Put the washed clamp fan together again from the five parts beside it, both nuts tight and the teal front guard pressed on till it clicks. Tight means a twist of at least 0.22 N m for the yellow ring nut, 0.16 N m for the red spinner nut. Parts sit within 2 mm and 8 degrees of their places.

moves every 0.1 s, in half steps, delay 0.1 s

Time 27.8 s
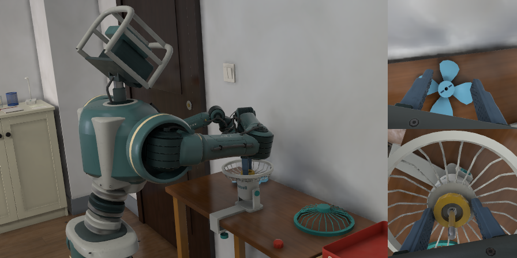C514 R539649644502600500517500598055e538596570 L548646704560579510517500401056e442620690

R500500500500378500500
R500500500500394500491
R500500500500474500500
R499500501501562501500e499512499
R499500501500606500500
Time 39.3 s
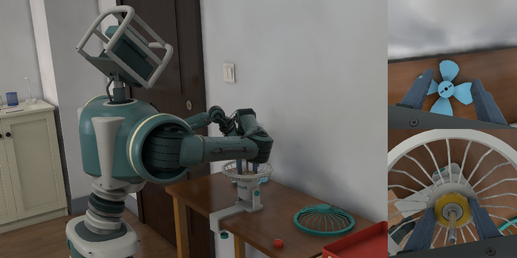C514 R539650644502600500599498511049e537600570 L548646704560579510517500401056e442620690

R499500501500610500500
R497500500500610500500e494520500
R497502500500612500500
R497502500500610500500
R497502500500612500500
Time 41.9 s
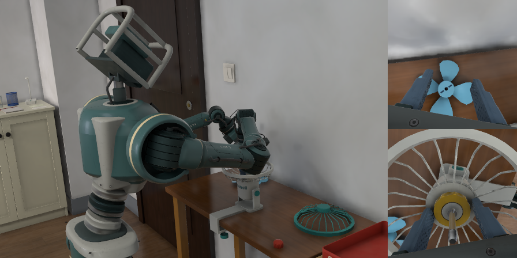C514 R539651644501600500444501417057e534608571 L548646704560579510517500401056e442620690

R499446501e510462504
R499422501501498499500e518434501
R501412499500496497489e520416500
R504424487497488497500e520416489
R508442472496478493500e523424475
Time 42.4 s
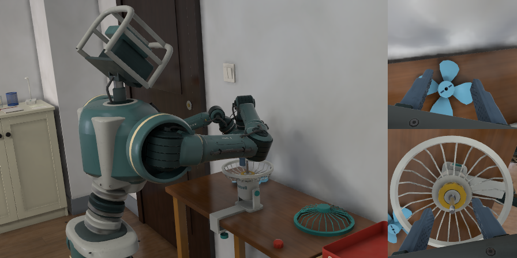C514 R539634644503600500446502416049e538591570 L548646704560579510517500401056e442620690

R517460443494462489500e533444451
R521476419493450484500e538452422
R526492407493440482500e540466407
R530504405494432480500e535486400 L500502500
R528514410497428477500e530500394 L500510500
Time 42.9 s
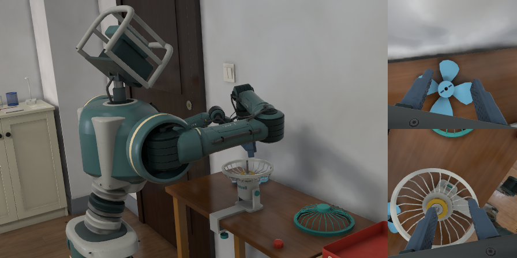C514 R543626628514599498479501402046e546580556 L548646704560579510517499401056e442620690

R527522417501428476500e523506387 L499526499
R524526422504430476500 L499538499
R523532424506428477500 L499546499
R521540425508430480500e490538363 L500548497e497510497
R520548426513430482500e475542353 L501544499e497518492
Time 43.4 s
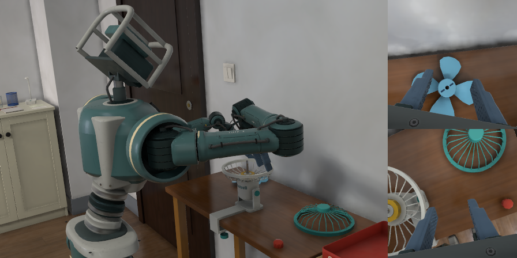C514 R550633604532593518550500414046e551585517 L548655704560579510517499401056e440623689

R517558432514434483500e460536359 L500536500
R513564442514442486500e452530376 L500528500
R507560462511458492500e460520415 L500518500
R503550477507472496500 L500514500
R501534490503484497500 L499510501
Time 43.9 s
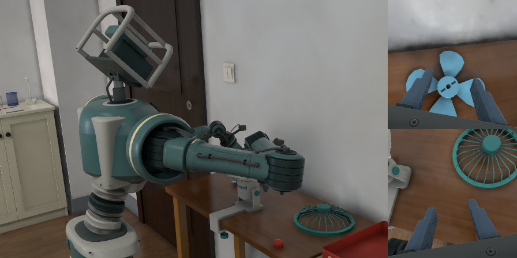C514 R553647590527586543585500447046e542591492 L548662703560579510517500401056e440626687

R503518497501492499500 L501506501
R501508501
hold
hold
hold
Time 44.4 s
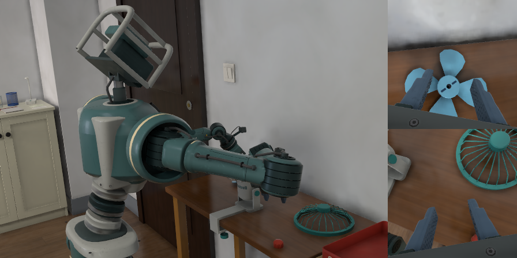C514 R553652589525585547589499454046e541593489 L548664703560579510517499401056e440626687

L500520500
L500540500
L499544499499500501500
L499534499
L500524500
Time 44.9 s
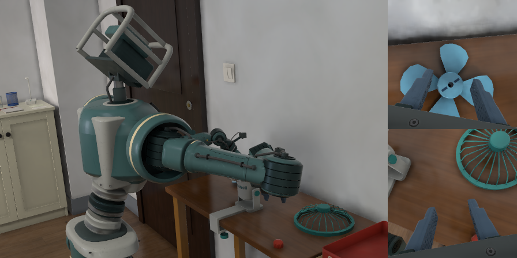C514 R553652589525585547589500454046e541593489 L548671703560579509517499401056e440628685

L499516501
hold
L500502500
L500500500500500500479
hold
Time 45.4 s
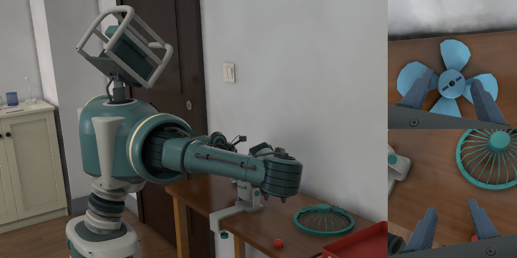C514 R553652589525585547589500454046e541593489 L548674703560579509517499401056e440629685

hold
hold
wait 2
L501500501500500500495
hold
L500500500
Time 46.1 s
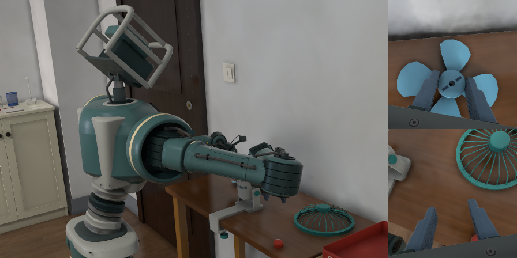C514 R553652589525585547589500454046e541593489 L548674703560579509517499401039e441629685

hold
hold
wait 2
L500474500
L500446497500502500500
R499500499 L500418494500506500500
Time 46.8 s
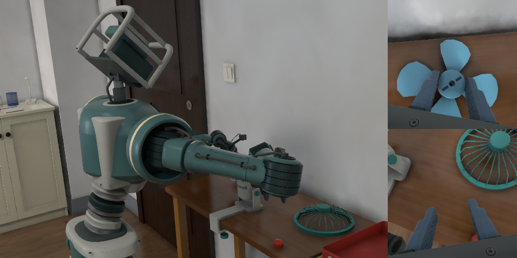C514 R553652589525585547589500454046e541593489 L548668703560579509516499401039e440628686

L499404487501508501500
L497398483503510500500
L496400473501514499500
L494402463500516500500
L496406453501516501500
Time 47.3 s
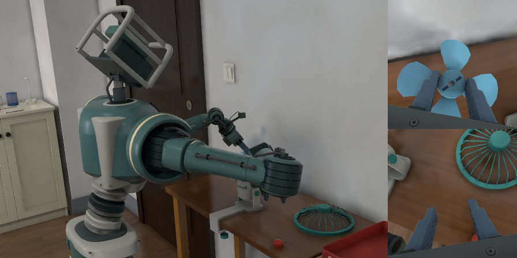C514 R553652589525585547589500454046e541593489 L547642698561579504506500400039e441619691

L494412441501516501500
L490420431503516500500
L487432422501516499500
L489442412500518500500
L489456407500518500500
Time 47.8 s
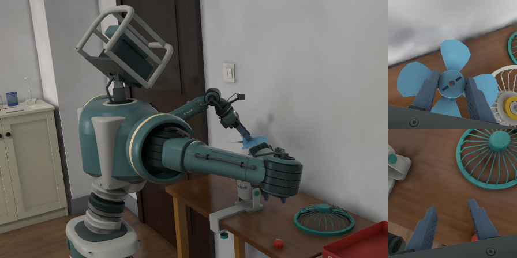C514 R553652588525585547589500454046e541593489 L544623681561579497492502400039e443614693

L487466400503516500500e527502487
L484480397503514500500
L484494397500514500500
L486512401500512500500
L487524411500510500500
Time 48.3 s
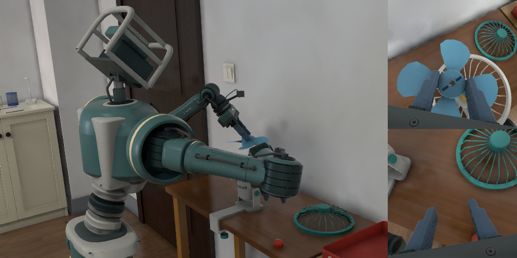C514 R553652588525585547589500454046e541593489 L541617654560579490479504402039e450614689

L492530438500508500500
L494530463
L497526483500502500500
L500516494500502500500
hold
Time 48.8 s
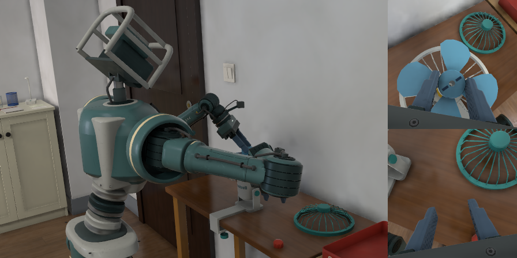C514 R553652588525585547589500454046e541593489 L539625642560579487474504404039e452619686

hold
L499500501
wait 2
L500502500
L500506500
L497510500
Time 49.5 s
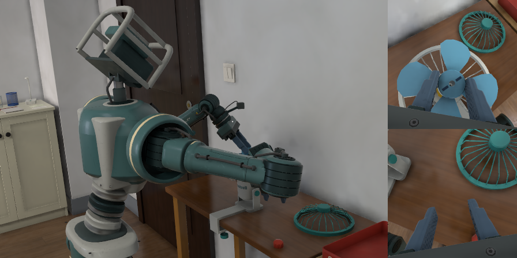C514 R553652588525585547589500454046e541593489 L539625642560579487474504404039e451619686

L497510500
L500508500
L501508499
L501510499
L499510499
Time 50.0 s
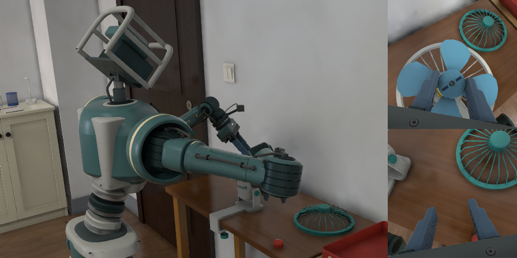C514 R553652588525585547589500454046e541593489 L539628642560579487474504404039e451620686

L499508499
L500508497
L500510497
L499510499
L500512500497500500500
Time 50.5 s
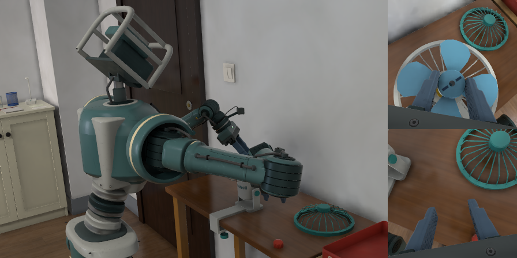C514 R553652589525585547589500454046e541593489 L539630642560579488474505404039e450621686

L500512500494500500500
L501510501493500501500
L501510501494500503500
L501510501496500501500
L500510500
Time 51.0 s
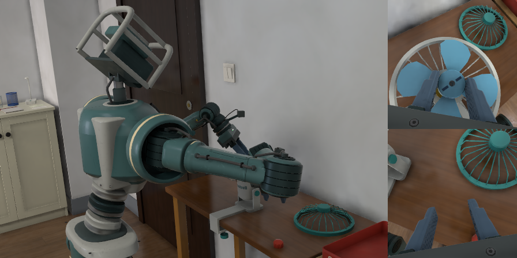C514 R553652588525585547589500454046e541593489 L539633642559579484474500403039e448623686

L500510500
L500510500
L500512500
L500512500
L500512500
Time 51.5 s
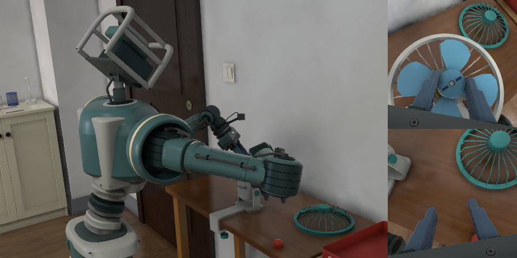C514 R553652588525585547589500454046e541593489 L539636642559579484474499403039e447624685

L500510500
L500508500
L500506500
L500506500
hold
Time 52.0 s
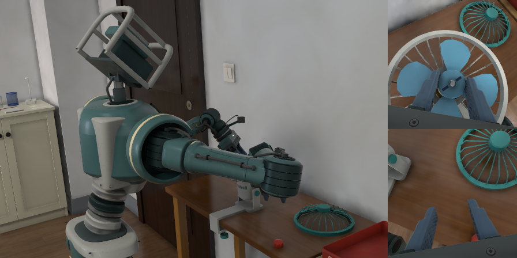C514 R553652588525585547589500454046e541593489 L539638642559579484474499403039e446625685

hold
R499498487496494501500 L500502500500500500517
R497496472492484503500 L500498500
R496496459486476506500 L500478500
R494500455480468508500 L499454501
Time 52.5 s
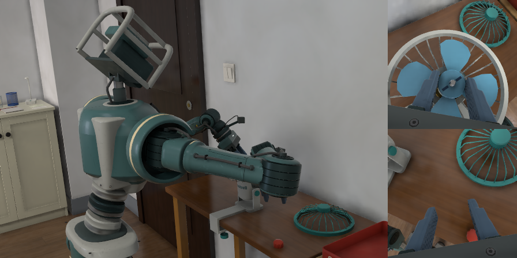C514 R553651585520587545592499460046e540592487 L539638642559579484474499403039e446625685

R494506455477464508500 L496446507500498500500
R494514458479464507500 L489458517501496501500
R494522463476464504500 L473472541501490501500
R496528467476462501500 L456484564499486501500
R496534476476462501500 L445498581500482503500
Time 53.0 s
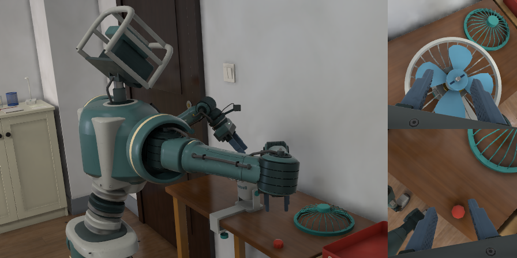C514 R551655573503596527600499495046e539590485 L533627651559579488480499402056e443620690

R497538477476464501500 L441508588500478503500
R499540482476464499500e520500534 L438516590500476503500
R500540486479466496500 L438522588501476504500e412496520
R501536490480470494500 L439524586501478504500
R500534492484476496500 L445524578500482503500
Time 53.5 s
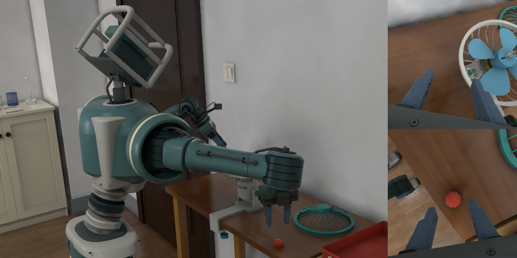C514 R551666568499600507596499527046e543591493 L517632674558581500501500400056e420618696

R500526497489482497500 L456518564500486503500
R501520499493490499500 L469512542500492503500
R501514499496494499500 L482508527500496500500
R501508499499496499500 L490506516500498500500
R500504500
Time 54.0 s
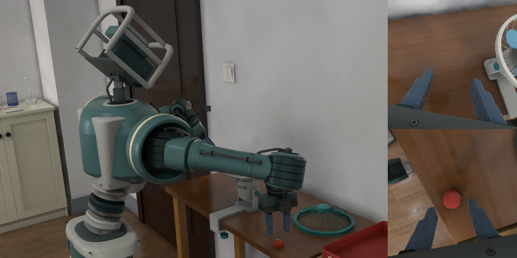C514 R551671567500600501593499537046e544593496 L509635685557582504508499400056e408615697

hold
L500500500
hold
R500504500
R499520499499496499500
R499538499499494499500
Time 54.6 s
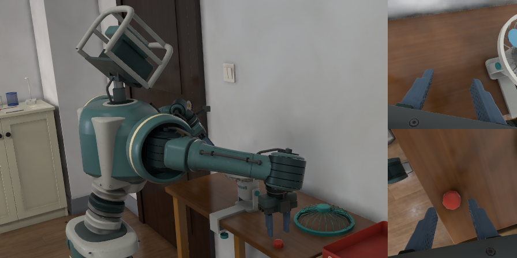C514 R551672567501600501593499537046e544593496 L509635685557582504508499400056e408614698

R500542500500494500500
R500534500
R500522500
R499514499
R500506500
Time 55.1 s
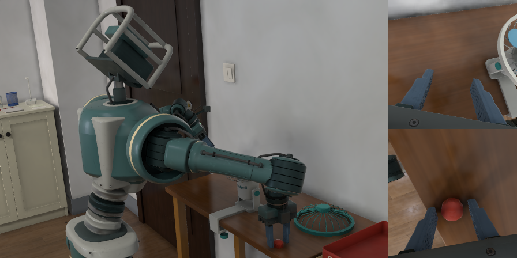C514 R551680567501600500591499540046e545596498 L509635685557582504508499400056e408614698

hold
hold
R500500500500500500480
hold
hold
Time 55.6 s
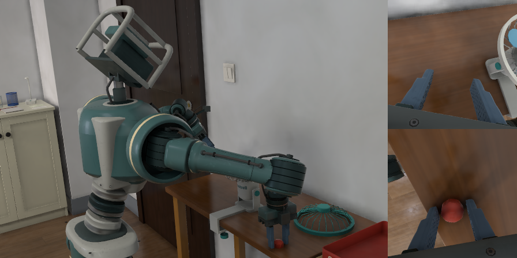C514 R551681567501600500591499540032e545597498 L509635685557582504508499400056e408614697

hold
hold
hold
R500474503500496500497
R499448510500488500500
R496426530500470500500
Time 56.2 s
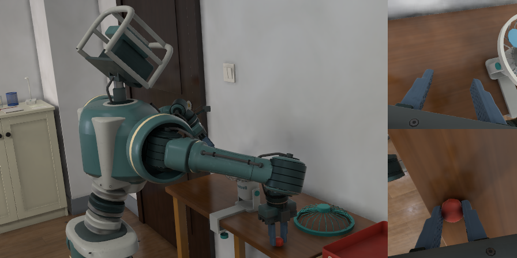C514 R551675568501600500590499544029e545595498 L509635685557582504508499400056e408614697

R491420551500454500500e517468534
R487418569500440500500e523464554
R487426578499432499500e524466569
R487432581499426501500
R486438582499424501500
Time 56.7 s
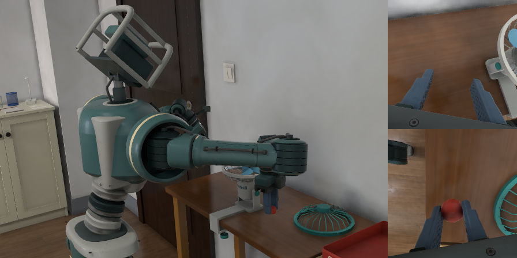C514 R548655586501600500554499584029e550587512 L509635685557582504508499400056e408615697

R486442582500422500500
R486448582500422500500
R486452582500422500500
R487452583500422500500
R487454586500420500500
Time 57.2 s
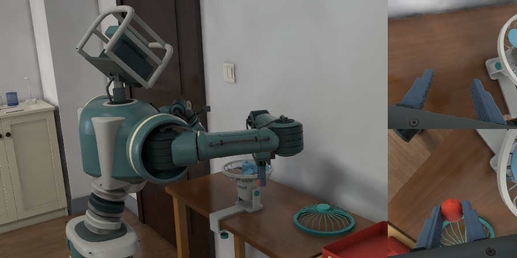C514 R545641608501600500485500599029e551581534 L509635685557582504508499400056e408614698

R484456589500422500500
R484458595500424500500
R484460600501426501500
R483470599501434499500
R484482592501446499500
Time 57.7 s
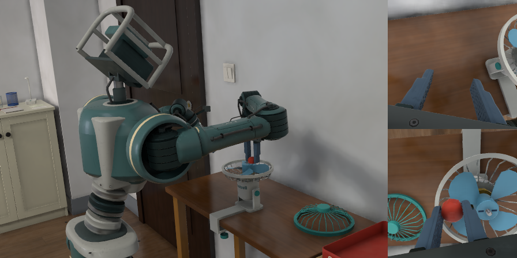C514 R541631631501600500430501572029e546578554 L509635685557582504508499400056e408614697

R489500568500462500500
R493514544500476500500
R499520521501486499500
R500516508
R501510501
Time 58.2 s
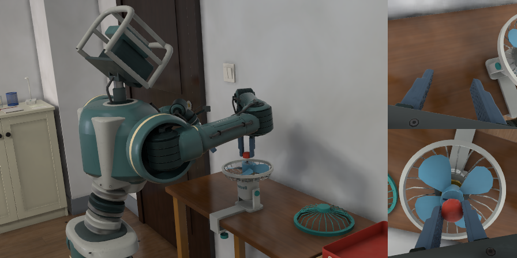C514 R539632644502600500414502550029e539578570 L509635685557582504508499400056e408614697

hold
hold
hold
R499506499
R499512499
R500516500
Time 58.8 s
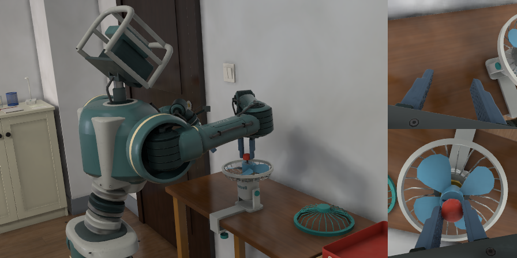C514 R539634644502600500414502551029e539579569 L509635685557582504508499400056e408614697

R500514500
R500514500
R501514501500508500500
R501506501500548500500
R501506501500592500500
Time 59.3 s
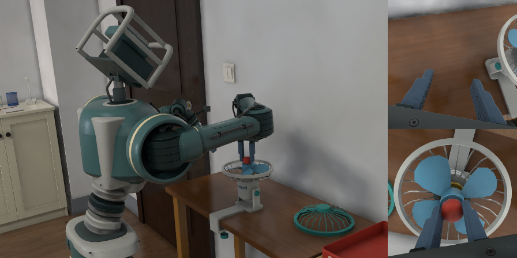C514 R539637644502600500422502562029e539581569 L509635685557582504508499400056e408614697

R501506501500616500500
R501506501500620500500
R501506501500620500500e499490501
R501506501501622499500
R501506501501622499500
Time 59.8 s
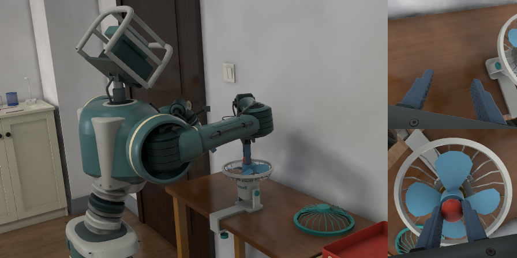C514 R539637644502600500506500600029e539579569 L509635685557582504508499400056e408615697

R501506501500620500500
R501504501500622500500
R501504501500622500500
R500504503501624499500
R500504503501622499500
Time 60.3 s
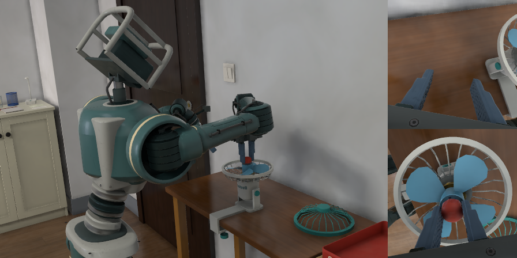C514 R539637644502600500596498529029e539578570 L509635685557582504508499400056e408615698

R500504503500620500500
R500504503500622500500
R500504503501622499500
R500504503501620499500
R499504501501622499500
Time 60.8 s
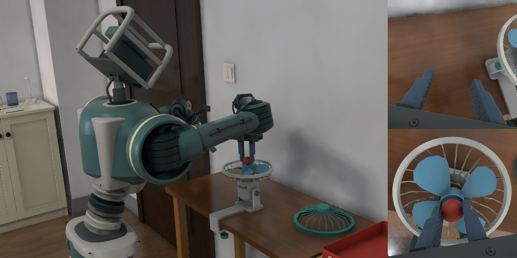C514 R539637644502600500570499429029e538577570 L509635685557582504508499400056e408615698

R499504501500622500500
R499504501501622501500
R500504503500620500500
R500504503500622500500
R500504503501624499500
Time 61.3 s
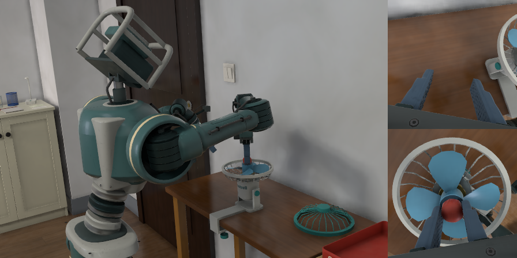C514 R539637644502600500479500402029e538575570 L509635685557582504508499400056e408615698

R500504503501620499500
R500504503501612501500
R500504503501574501500
hold
hold
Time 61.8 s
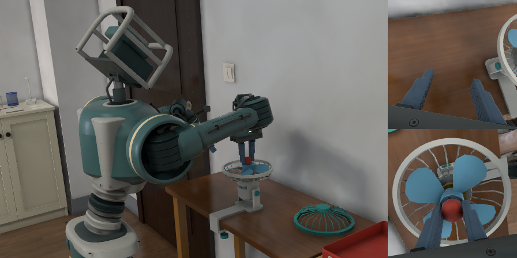C514 R539637644502600500412501453029e538574570 L509635685557582504508499400056e408615698

hold
R500500500500500500500
hold
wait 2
R500502503500452500508
R500502503500402500500
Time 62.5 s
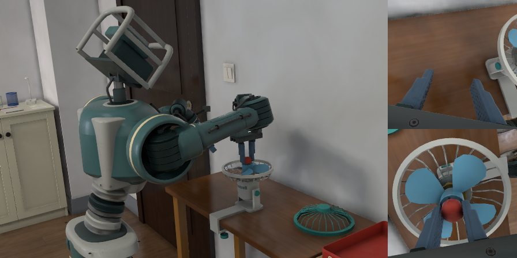C514 R539637644502600500413501450029e538574570 L509635685557582504508499400056e408615698

R499502501500380500500
R500500500501376499500
R501500499500376500500
R501500499500376500500
R500500500500378500500
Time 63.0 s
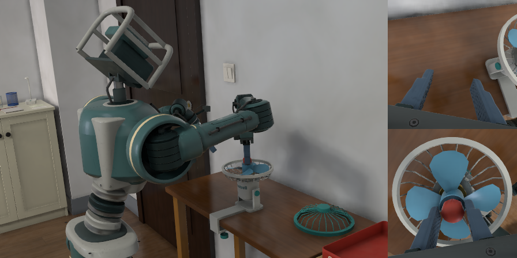C514 R539637644502600500505500400037e538576569 L509635685557582504508499400056e408615698

R500500500500378500500
R500500500500376500500
R500500500500376500500
R500500500500378500500
R500500500500378500500
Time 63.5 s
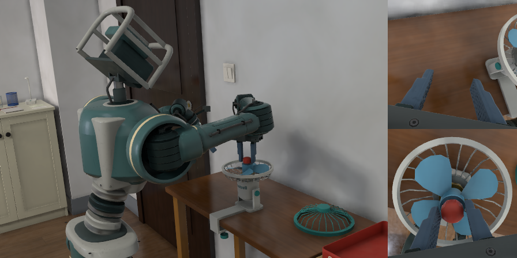C514 R539637644502600500592498461037e539578569 L509635685557582504508499400056e408615698

R500500500500378500500
R500500500500376500500
R500500500500378500500
R500500500500378500500
R500500500500378500500
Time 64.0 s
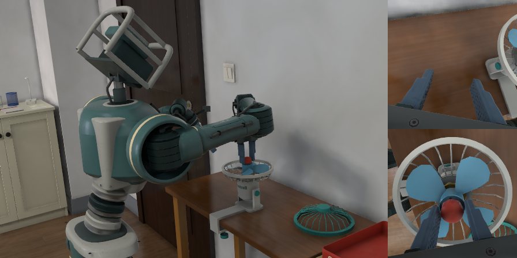C514 R539637644502600500575498566037e539579569 L509635685557582504508499400056e408615698

R500500500500376500500
R501500499500376500500
R501500499500378500500
R500500500500376500500
R500500500500378500500
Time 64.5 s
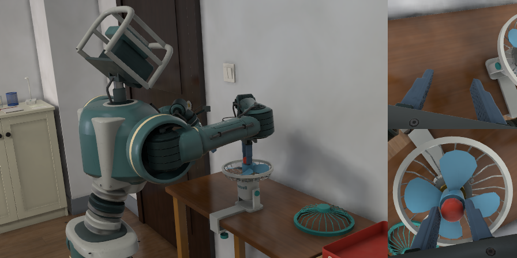C514 R539637644502600501473500596037e539580569 L509635685557582504508499400056e408615698

R500500500500378500500
R500500500500394500490
R500500500500476500500
R500500500500566500500e499490504
R501500499499612499500
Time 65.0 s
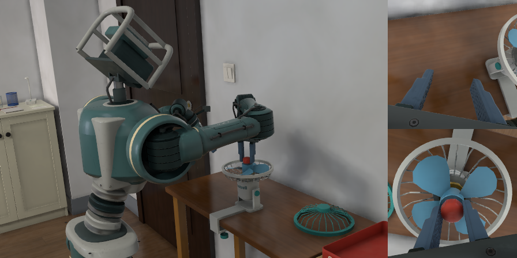C514 R539637644502600501421501561030e539581569 L509635685557582504508499400056e408615698

R501500499499624499500
R501500499500624500495
R501500499500622500500
R500500500500622500500
R500500500500622500500
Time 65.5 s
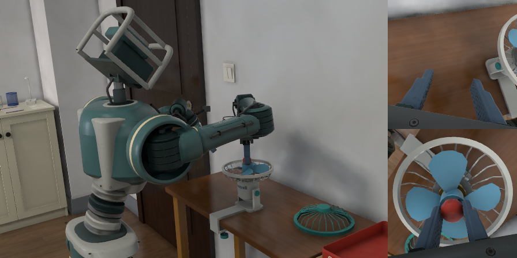C514 R539637644502600500530499595030e539579569 L509635685557582504508499400056e408615698

R500500500500624500500
R501500501500624500500
R501500501500624500500
R501500501500624500500
R501500501500624500500
